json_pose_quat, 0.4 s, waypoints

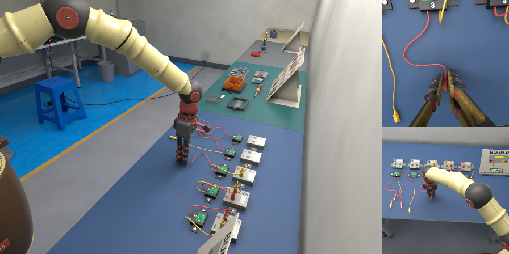R 520 537 27, -6 -1 -100, 1 -100 1, 11. Base. Camera 843 -212 639, -32 80 -50, 92 39 5
{"arm": {"position": [0.520, 0.537, 0.027], "rotation": [0.003, 1.000, 0.003, -0.029], "gripper": 0.011}, "base": [0.000, 0.000, 0.000]}

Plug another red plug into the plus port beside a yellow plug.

{"arm": {"position": [0.564, 0.543, 0.082], "rotation": [0.006, 0.985, 0.005, 0.175], "gripper": 0.000}}
